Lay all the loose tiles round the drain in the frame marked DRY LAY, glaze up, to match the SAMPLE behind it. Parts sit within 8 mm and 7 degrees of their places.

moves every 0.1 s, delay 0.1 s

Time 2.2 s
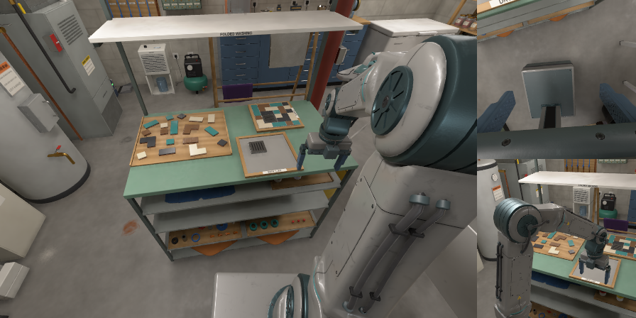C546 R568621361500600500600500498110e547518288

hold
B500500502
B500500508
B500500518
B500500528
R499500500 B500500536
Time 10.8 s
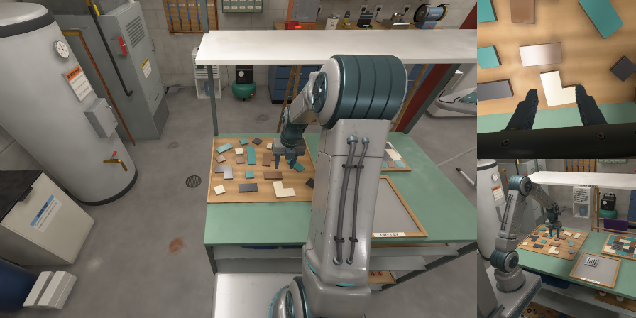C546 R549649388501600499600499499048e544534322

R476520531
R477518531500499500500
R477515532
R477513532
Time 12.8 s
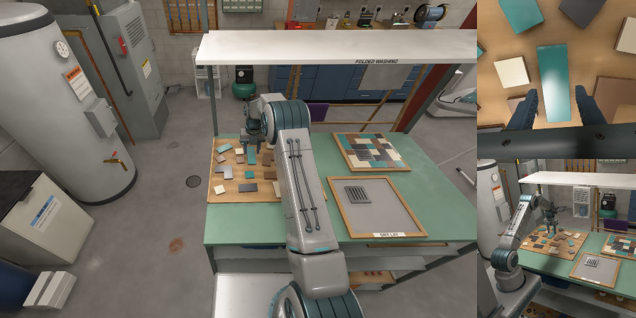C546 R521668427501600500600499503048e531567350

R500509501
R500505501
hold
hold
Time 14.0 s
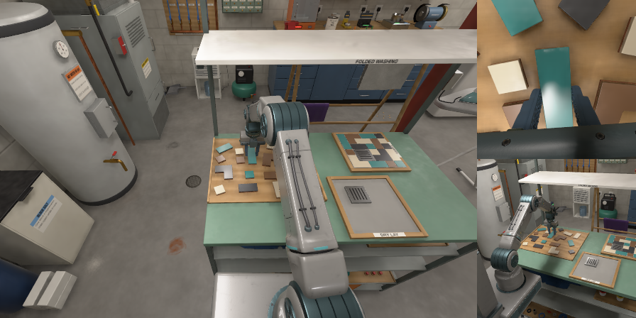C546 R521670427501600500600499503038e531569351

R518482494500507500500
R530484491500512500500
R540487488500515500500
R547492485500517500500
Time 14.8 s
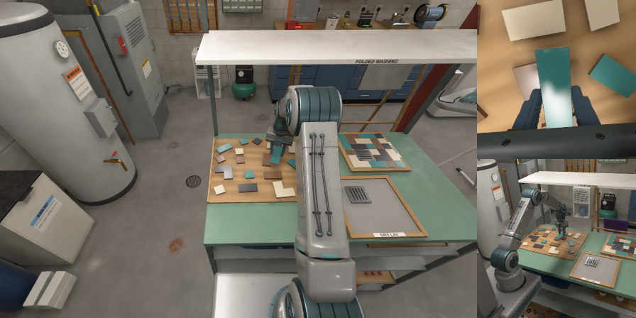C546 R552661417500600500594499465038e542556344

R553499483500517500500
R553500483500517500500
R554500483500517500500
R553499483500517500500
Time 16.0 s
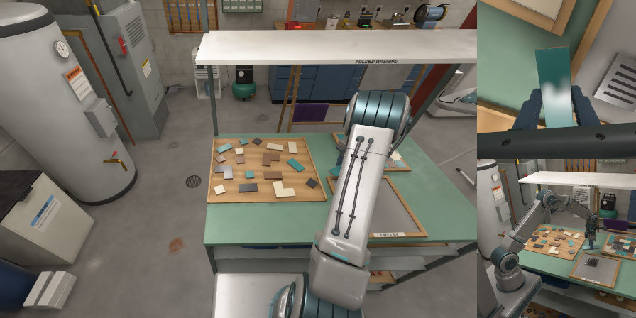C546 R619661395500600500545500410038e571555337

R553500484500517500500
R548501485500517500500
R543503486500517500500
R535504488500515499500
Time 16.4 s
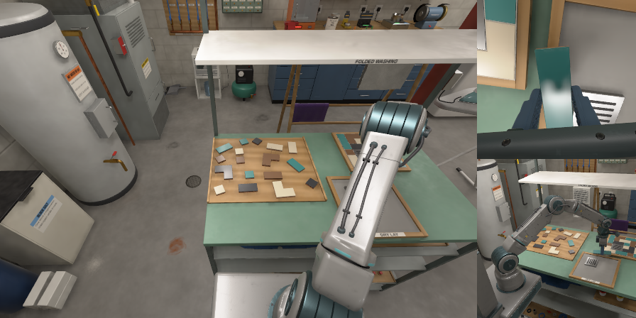C546 R640662388500600500521500402038e582560336

R527504491500513499500
R517503495500509500500
R510503497500506500500
R505502498
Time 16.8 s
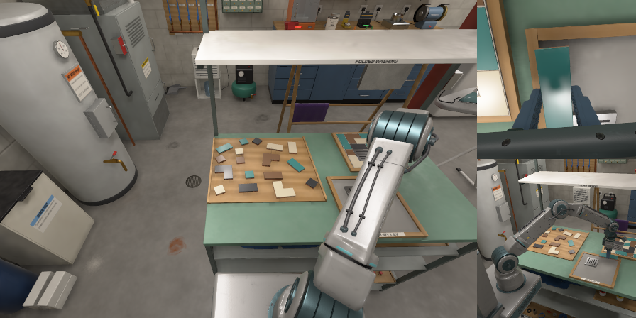C546 R650664385500600499504499400038e588565336

hold
hold
hold
R500505501
R500510501
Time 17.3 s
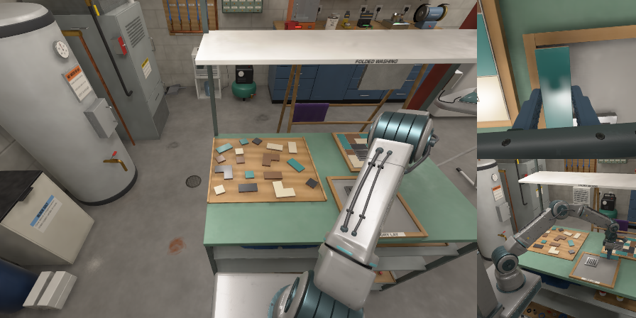C546 R651664385501600499503499400038e589566336

R500512501
R500509500
R499508500
R499508500
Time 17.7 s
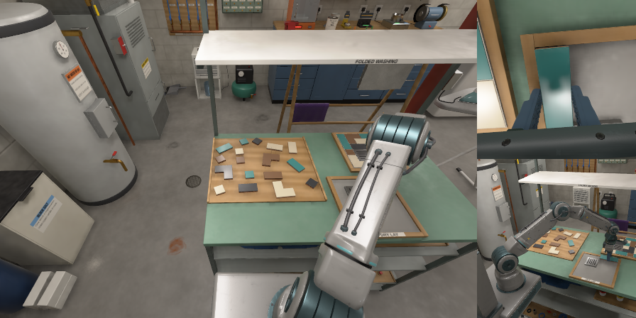C546 R651669385501600499503499400038e589569337

R500506501
R500503502500501500500
hold
hold
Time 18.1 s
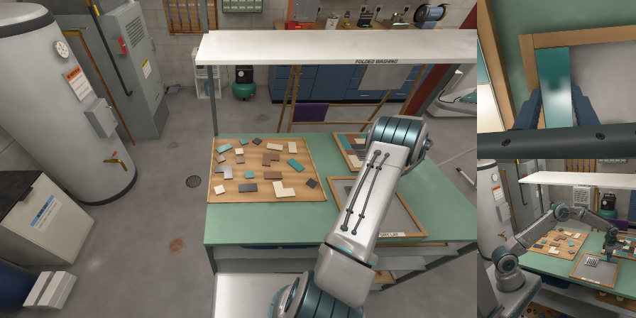C546 R651671385501600499502499400038e590570338

hold
R500500500500500500510
R500500500500500500505
hold
hold
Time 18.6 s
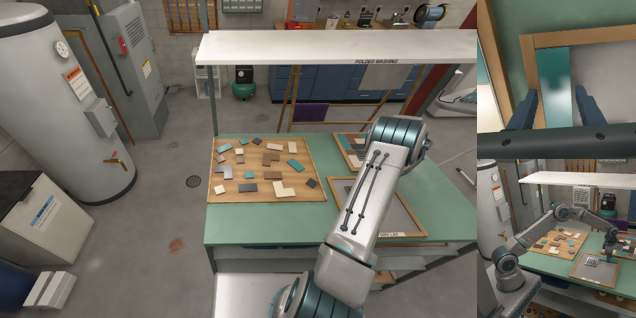C546 R651671386501600499502499400044e590570338

R500499500
R500494500
R499488500500500500540
R491484502500496500540
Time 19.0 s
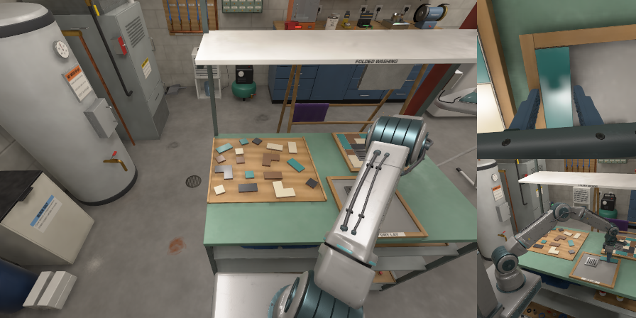C546 R651670385501600499502499400043e590570338

R482484506500492500528
R470485510500487500500
R461488513500484500500
R454492516500483500500
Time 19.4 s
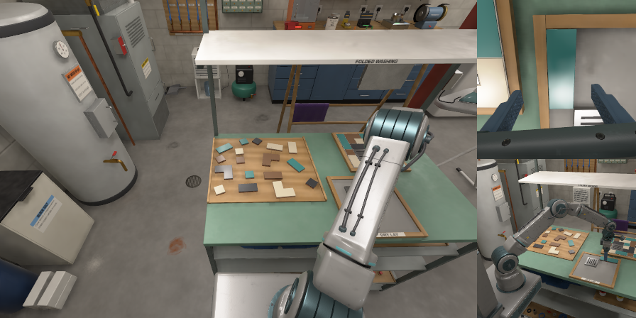C546 R644664388501600500513500401088e585564337

R449495517500482500500
R447497517500482501500
R447499517500482500500
R447500518500482500500
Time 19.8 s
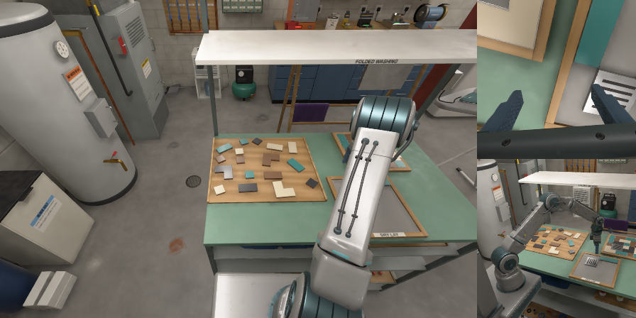C546 R623661395500600500538500407088e574557338

R447500518500482500500
R447499518500482500500
R447500517499482500500
R447500517499482500500
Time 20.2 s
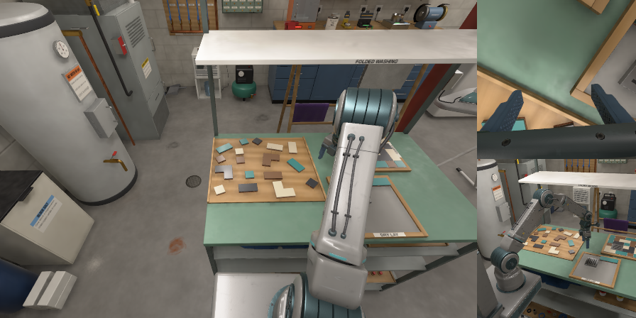C546 R601661403501600500561500420088e564554339

R448500517500482500500
R448500517500482501500
R447500518500482501500
R447500518500482500500
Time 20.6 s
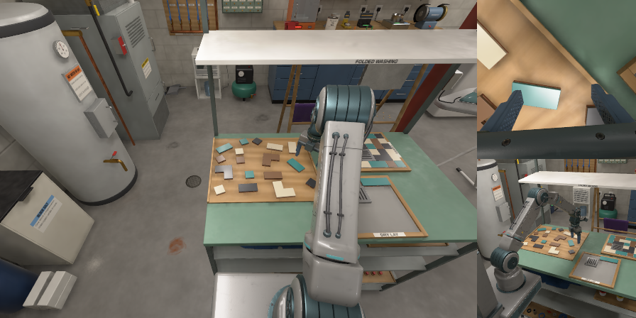C546 R579661410501600500579499439088e555554341

R448500517500482500500
R452501516500482500500
R457503514500483500500
R465504511500484500500
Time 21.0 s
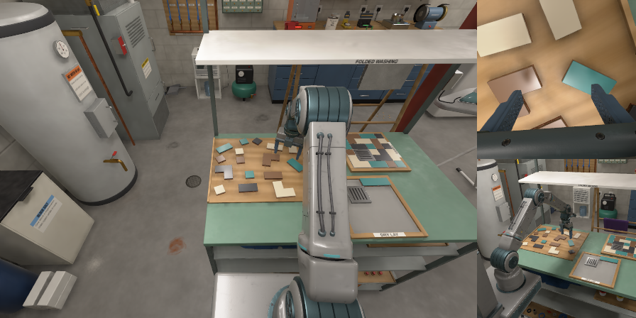C546 R558661418501600500593499462088e546556344

R473504509501486500500
R483504506501490501500
R490503503500494501500
R496502501
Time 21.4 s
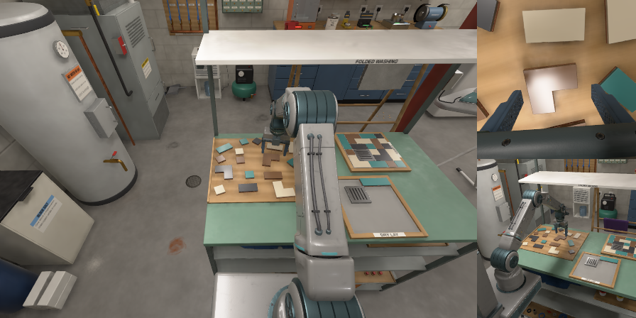C546 R546663422501600500598499482088e542559346

R498501501
hold
hold
R500508500
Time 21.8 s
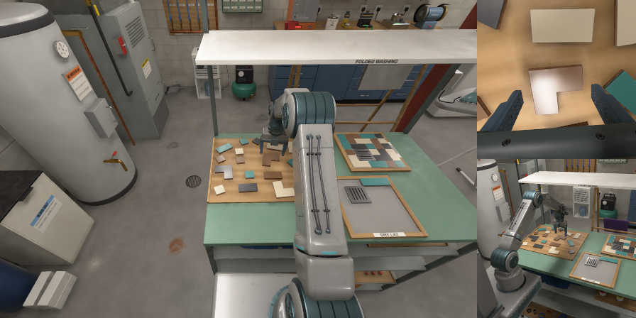C546 R544664422500600500599500484088e542560347

R500515500
R500517500
R500514499
R500509499
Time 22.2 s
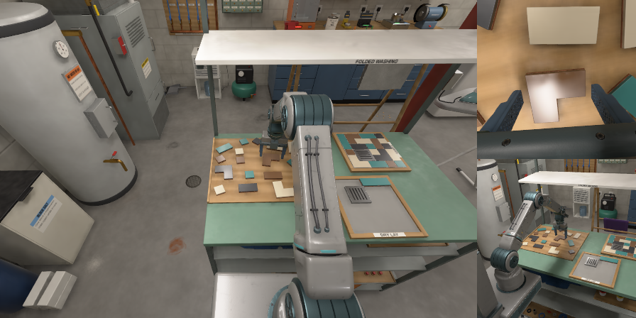C546 R544669422500600500599500484088e542562348

R500505500
hold
hold
R501500500500500500460
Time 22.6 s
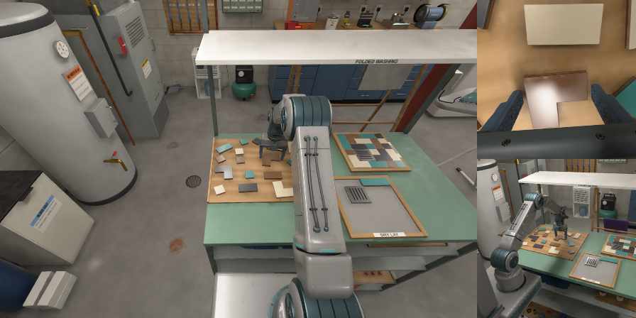C546 R544671422500600500599500484088e542564349

R501500500500500500460
R500500500500500500460
R500500500500500500490
R500499500500500500490
R500494500500500500490
R501487499
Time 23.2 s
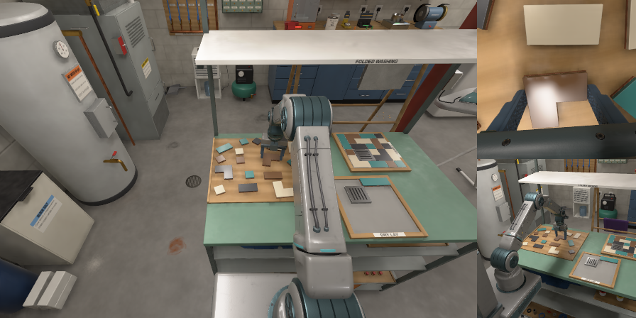C546 R545671422500600500599500484078e542564349

R508483496500503500500
R518482492500507500500
R530485487500512500500
R539487484500515500500
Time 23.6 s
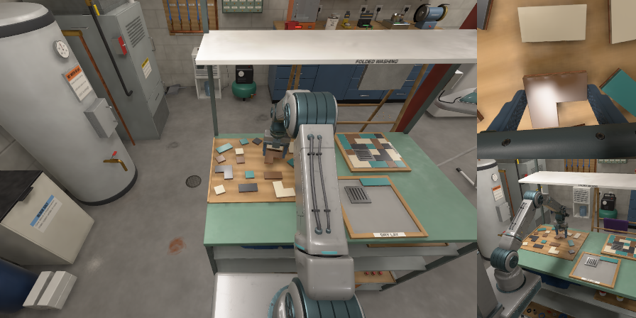C546 R548665420500600500598500479078e543559346

R545491480500516500500
R549495478500516500500
R551497477500516500500
R552499478500517500500
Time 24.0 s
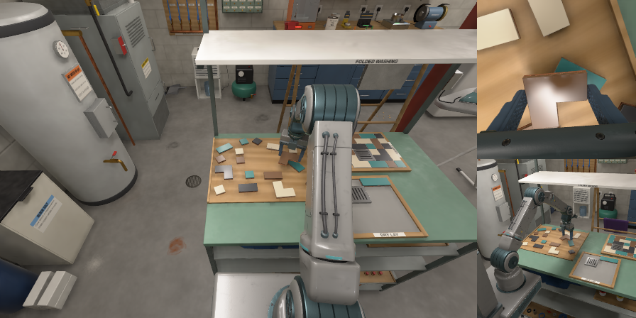C546 R566661412500600500591500458078e550553341

R552500477499517500500
R551500477499516500500
R551499478500516499500
R551499478500516499500
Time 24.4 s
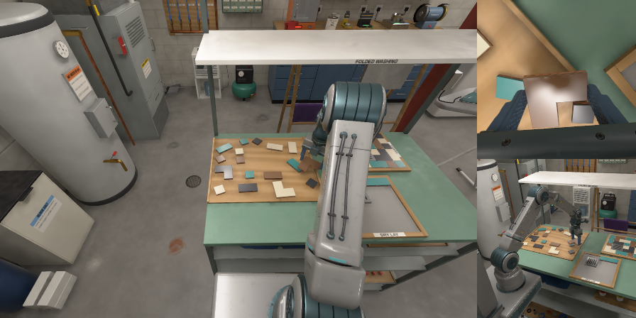C546 R587661402500600500578500437078e559550338

R552499477500517500500
R552500477500517500500
R552500477500516500500
R551500478500516500500
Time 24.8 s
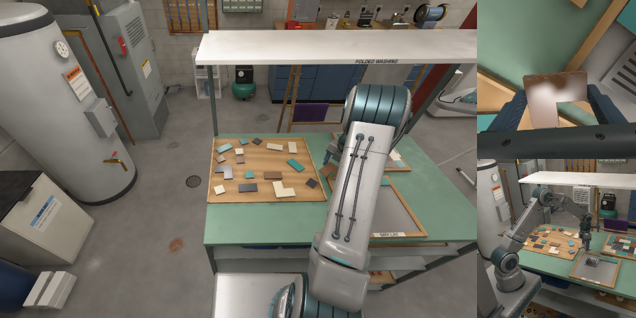C546 R609661393500600500560500420078e568550335

R551499477500516500500
R551500477500516500500
R551500477500516500500
R551500478500517499500
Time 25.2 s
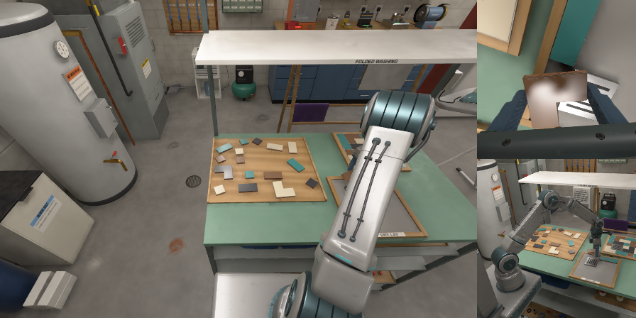C546 R630661383500600500540500408078e579553332

R547501479500517499500
R542503482500516500500
R534504485500514500500
R526504488500512500500
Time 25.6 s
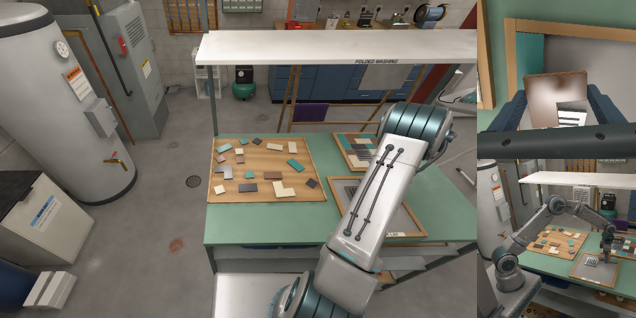C546 R650662374500600499516499401078e588558331

R516503492501509500500
R510503496501506500500
R505502498
hold
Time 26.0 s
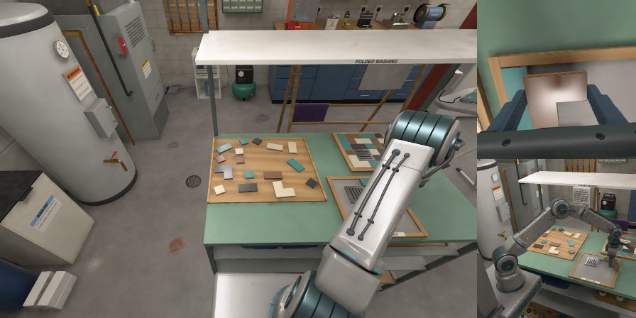C546 R658664370500600500503500400078e593562330

hold
hold
hold
R500505500
R500511500
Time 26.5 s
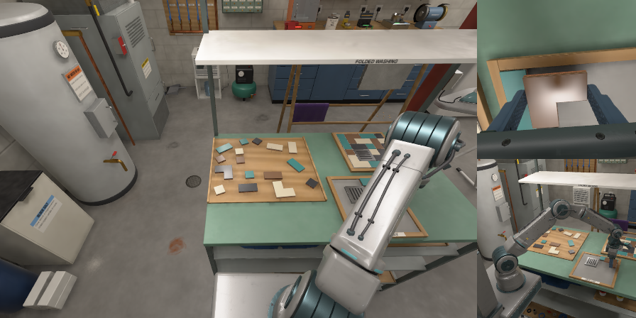C546 R659664370500600500502500400078e593562330

R500512500
R499509500
R499507500
R500506501
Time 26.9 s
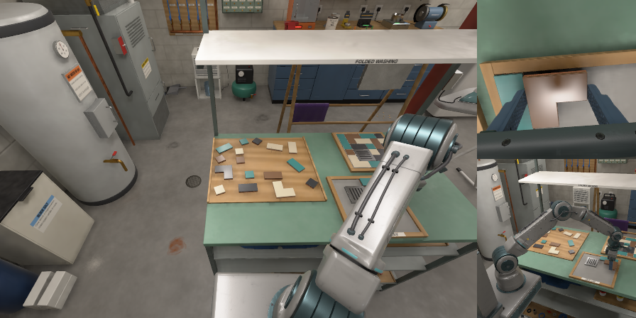C546 R659668370500600500502500400078e594564331

R501504501
R501501501
R501499501
hold
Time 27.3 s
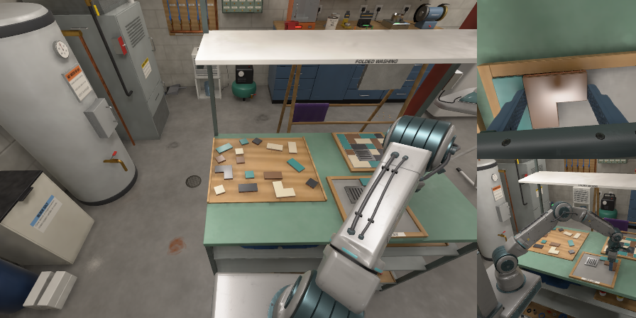C546 R659670371500600500502500400078e595566331

hold
hold
R500500500500501500510
R500500500500501500505
hold
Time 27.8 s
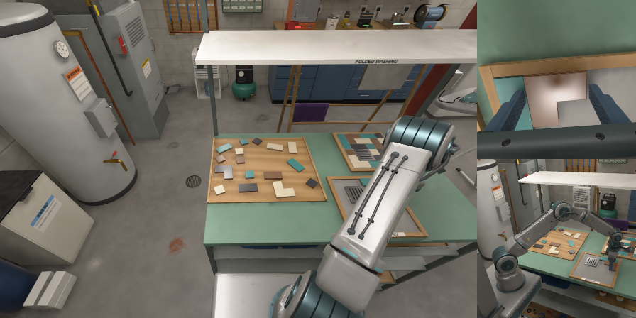C546 R659670371500600500502500400088e595566331

hold
R500497500
R500491500
R495486501500499500465
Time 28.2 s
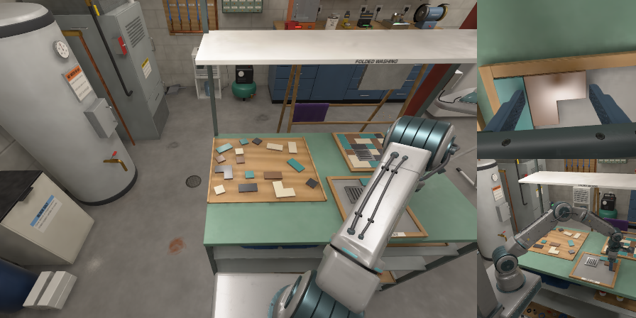C546 R659670371500600500501500400083e595566331

R486484504500498500500
R475486509499497499500
R466488514499496499500
R457492517500496500500
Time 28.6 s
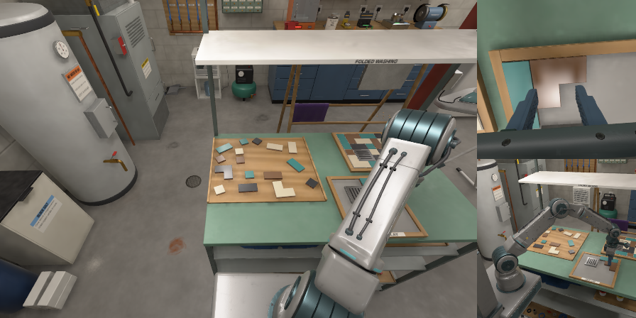C546 R654664373501600500504500400048e590560331

R451494518500496500500
R447496519500495499500
R446498520500495499500
R447500520500495500500
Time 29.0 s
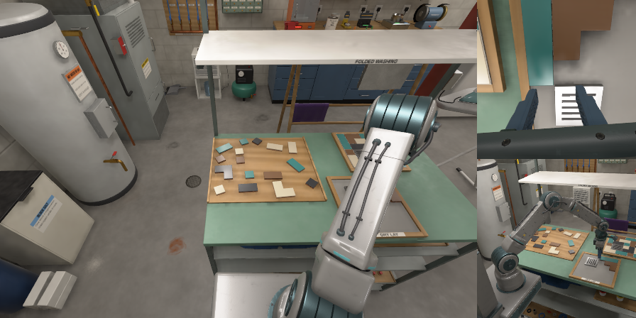C546 R634661380502600500510500401048e578553333

R448500520500495500500
R447500520500496500500
R446500520500496499500
R447500520500495499500
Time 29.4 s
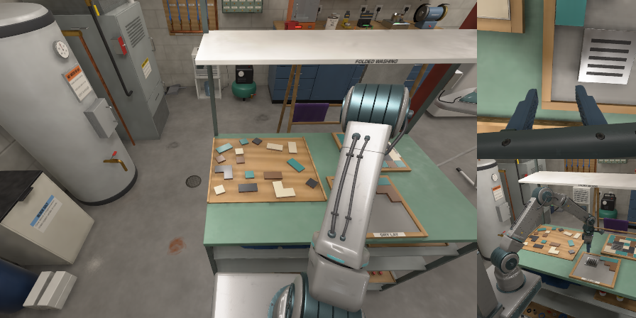C546 R612661389502600500517500401048e565549335

R447500519500495500500
R447500520500495500500
R447500520500495500500
R447500520500495500500
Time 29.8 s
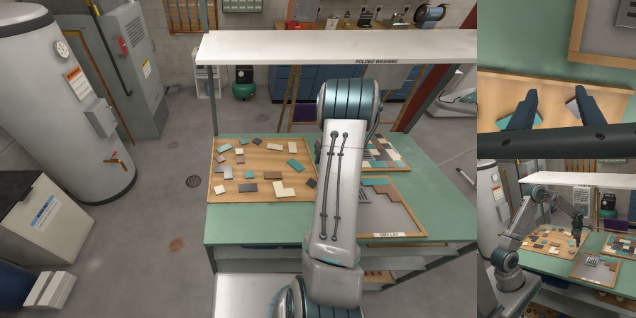C546 R590661398503600501524500403048e553548337

R447500520500496500500
R447500520500496499500
R447500520500495499500
R447500520501495500500
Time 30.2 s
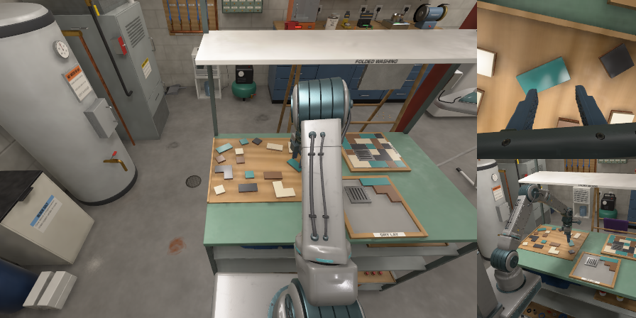C546 R567661406504600501530499405048e541550339

R447500519501496500500
R447500519500496500500
R446500520500495500500
R447500520501495499500
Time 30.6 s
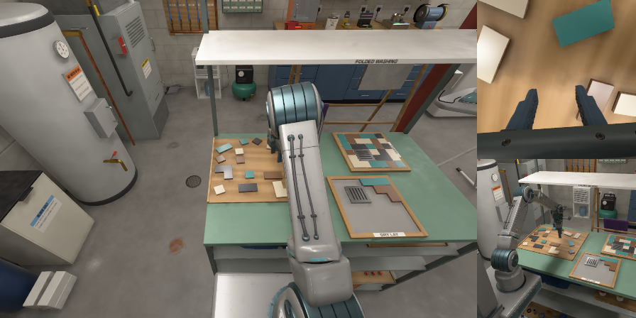C546 R545661415505600501536500407048e530554342

R447500520501495499500
R447500520500495500500
R448500520500495500500
R448500520501496500500
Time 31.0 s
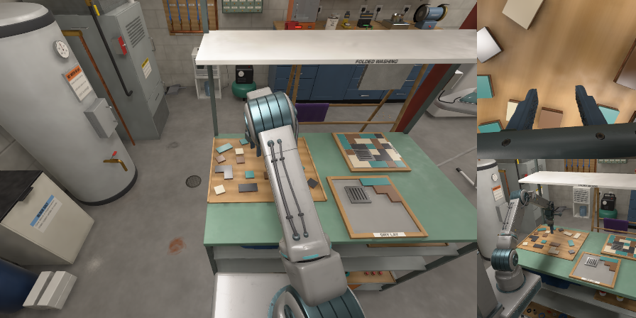C546 R523661424506600502543499410048e520561344

R447500520501496500500
R449501519501495500500
R454503518500495500500
R461504514500496500500
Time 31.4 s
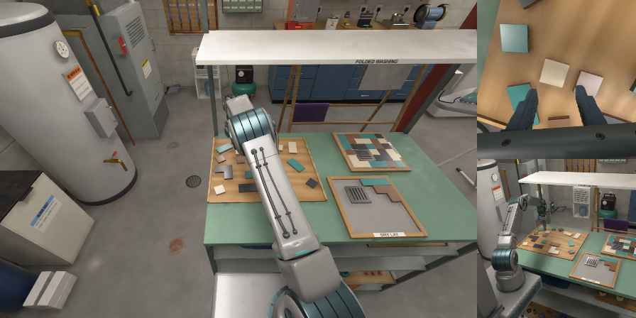C546 R501661432506600503549500413048e511574348

R470505512501496500500
R478504509501497500500
R486504505500498500500
R493503503500499500500
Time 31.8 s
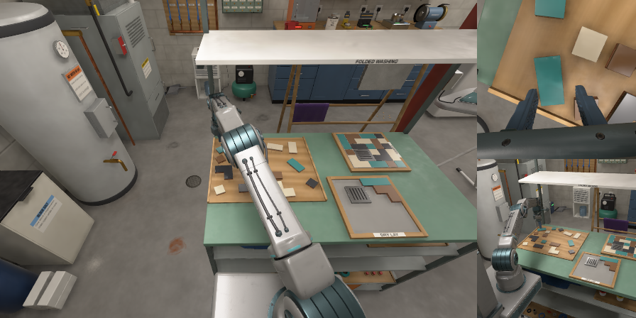C546 R487663437506600504554500416048e507588352

hold
hold
R500500500
hold
R500504500500500501500
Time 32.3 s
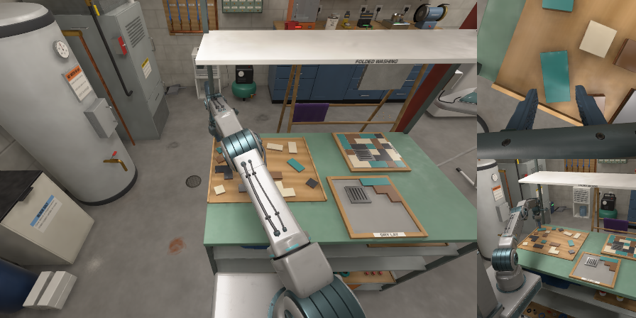C546 R485663438507600504554500416048e506591352

R500512499499500502500
R500517499497500504500
R500516500497500504500
R500511500498500503500
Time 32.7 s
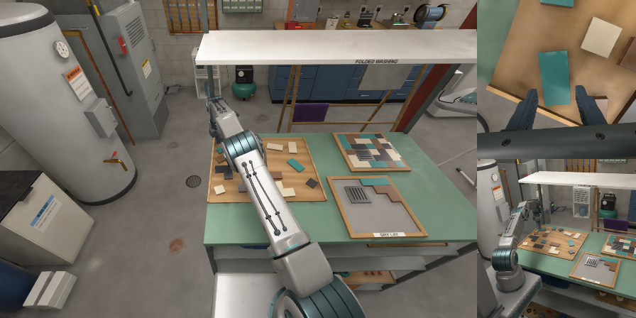C546 R485668438504600502554500416048e507594354

R500507499
R500503500
R500501500
hold
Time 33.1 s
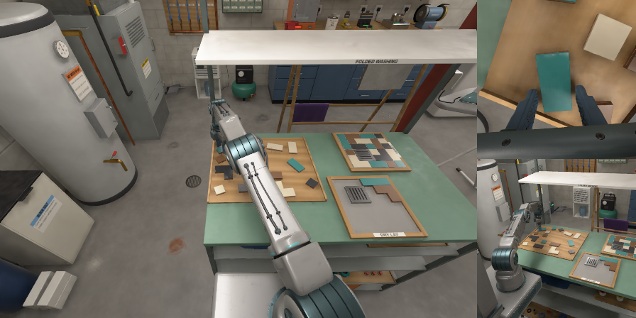C546 R485671438501600500554500416048e508597354

R500500500500500500460
R500500500500500500460
R500500500500500500490
R500500500500500500490
